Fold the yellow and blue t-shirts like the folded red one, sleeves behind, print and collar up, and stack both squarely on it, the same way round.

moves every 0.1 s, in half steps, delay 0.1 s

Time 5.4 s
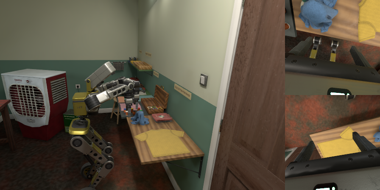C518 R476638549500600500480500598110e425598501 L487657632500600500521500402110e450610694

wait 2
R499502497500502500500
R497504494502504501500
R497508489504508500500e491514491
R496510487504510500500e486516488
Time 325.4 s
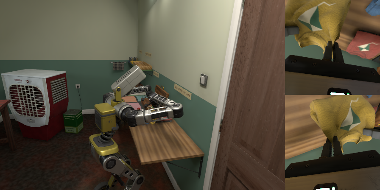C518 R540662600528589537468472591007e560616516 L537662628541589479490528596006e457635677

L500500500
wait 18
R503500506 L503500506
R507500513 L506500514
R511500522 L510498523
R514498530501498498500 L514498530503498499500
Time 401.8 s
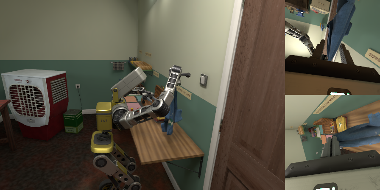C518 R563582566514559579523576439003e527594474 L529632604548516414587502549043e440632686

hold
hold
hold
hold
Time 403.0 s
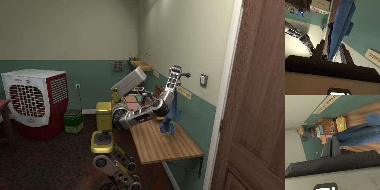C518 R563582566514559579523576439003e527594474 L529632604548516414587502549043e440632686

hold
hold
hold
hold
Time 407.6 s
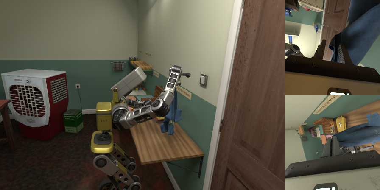C518 R563582566514559579523576439003e527594474 L547645559558514419581500558037e489665665

L521506473
L516502477
L512500481
L508502488
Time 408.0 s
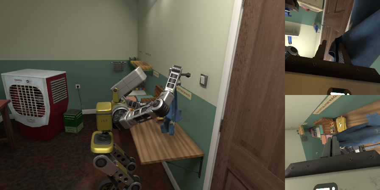C518 R563582566514559579523576439003e527594474 L551646553558514419581500558034e494668659

L505502494
hold
hold
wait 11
L495496504500500500492e500488509
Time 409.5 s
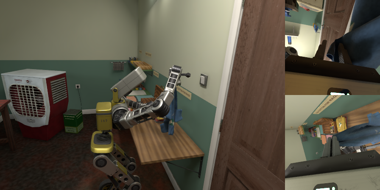C518 R563582566514559579523576439003e527594474 L552646552558514419581500558034e495668657

L493492510500500500476e495488513
L492492512e494492511
L494494508
hold
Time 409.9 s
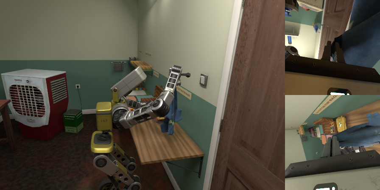C518 R563582566514559579523576439003e527594474 L551645554558514419581500558010e494667659

hold
L502500501500500500495
L502500501500500500495
hold
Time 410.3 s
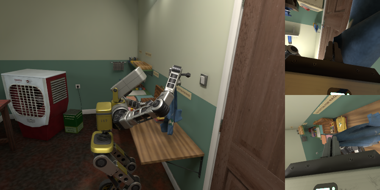C518 R563582566514559579523576439003e527594474 L551645554558514419581500558003e494666659

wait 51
R502500501 L495498502498500504500
R504502502 L487496503499500506500
R505504503502502501500 L482496504497502510500
R507506504501504503500 L478492504495502513500
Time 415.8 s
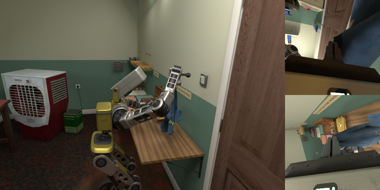C518 R563582567514559579523576439003e527594474 L550644554557515419581502558003e494666660

R510506507500504504500 L472488506495502518500
R510508512500504504500 L469486509494504520500
R511510513501504503500 L467484512493504521500
R511508513501506503500 L466482514493504521500
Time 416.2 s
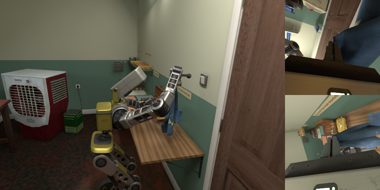C518 R565583568515559579520577439003e528595475 L544642556554518418581514556003e493664662

R511508514503506504500 L466480514493504521500
R510508516503504504500 L468478515493504521500
R510508516500504504500 L469478516493504521500
R510508519500506504500 L469478516493502521500
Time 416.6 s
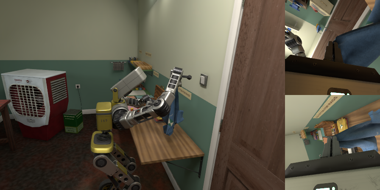C518 R567585571516558580515578439003e529595477 L537638559548522415579530553003e492661666

R510508521501506503500 L468476517493500523500e489474521
R510508521503504504500 L469474520493500526500
R510508523502504505500 L470472523495498527500
R510508528502506505500 L469468525494498529500
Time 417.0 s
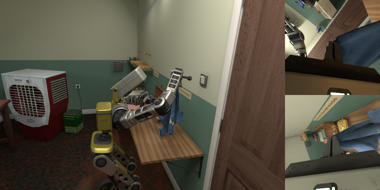C518 R569587576517558579511579439003e530595480 L530633563543526414573546550003e489655670

R509508531503506504500 L470464527494498529500
R508508533503506504500 L469464529496496529500
R509510534502506505500 L471462530496496529500
R508508536502506505500 L470462532494498529500
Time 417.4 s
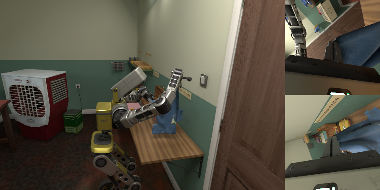C518 R571589582519558579506580440003e531594484 L523625569539532414560563550003e487648674

R508508538503506504500 L472462533493498530500
R504508536503506504500 L476464533495496531500
R502508535503506504500 L479466532497496528500
R502510535502504505500 L481466533496496525500
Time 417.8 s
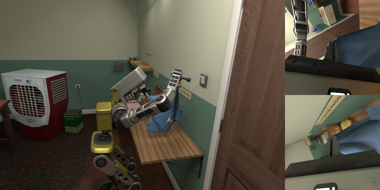C518 R573591590520558579500581441003e532594490 L517617576534537413543576549003e483643677

R502510535502504505500 L482468536496494525500
R500510534502506505500e499492524 L483470536496494525500
R499508533503506504500e497490523 L484470535497494523500
R498508535503506504500 L484470535497492523500
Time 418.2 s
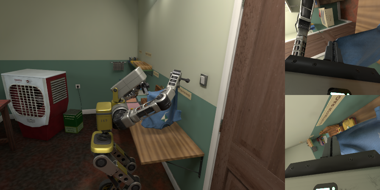C518 R573593598521557579494582442003e532592497 L513609584530541413523585548003e478637680

R499510538502506505500 L485474537499492524500
R499512538502504505500 L487474538499492524500
R497512537502504505500 L487474538497492523500
R498510535502506505500 L487474538498494521500
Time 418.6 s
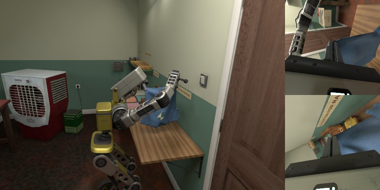C518 R573595606522557579490582444003e532592502 L510604591528544415507588547003e475634682

R497508532501506503500 L489478535499494520500
R495508527501504503500 L492482529500494518500
R496506521 L493488521500496513500
R499504515501502503500 L497490514498498508500
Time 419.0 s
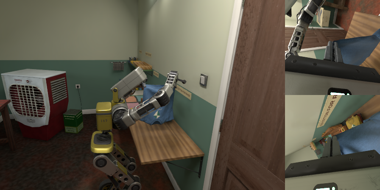C518 R572597613523557579485582445003e532592508 L507599599525547415490588546003e472631683

L498494508
R499502502 L499498502499500502500
hold
hold
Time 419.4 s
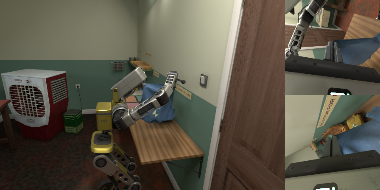C518 R572598614523557579485582445003e532592509 L507598601524547415487588545003e472631683

hold
hold
hold
hold
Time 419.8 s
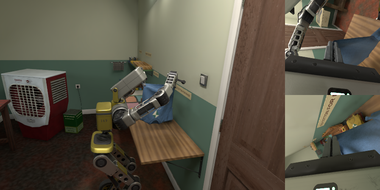C518 R572598614523557579485582445003e532592509 L507598601524547415487588545003e472631683

hold
hold
hold
hold
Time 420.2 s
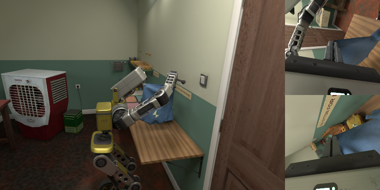C518 R572598614523557579485582445003e532592509 L507598601524547415487588545003e472631683

hold
hold
hold
hold
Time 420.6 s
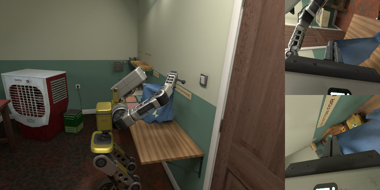C518 R572598614523557579485582445003e532592509 L507598601524547415487588545003e472631683

hold
hold
hold
hold
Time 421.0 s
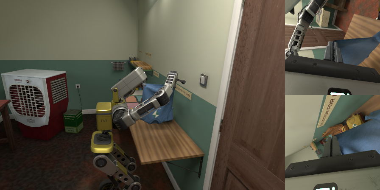C518 R572598614523557579485582445003e532592509 L507598601524547415487588545003e472631683

hold
hold
hold
hold
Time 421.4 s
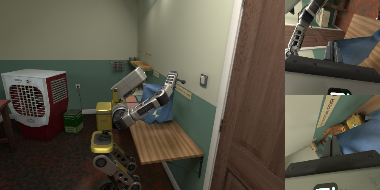C518 R572598614523557579485582445003e532592509 L507598601524547415487588545003e472631683

hold
hold
hold
hold
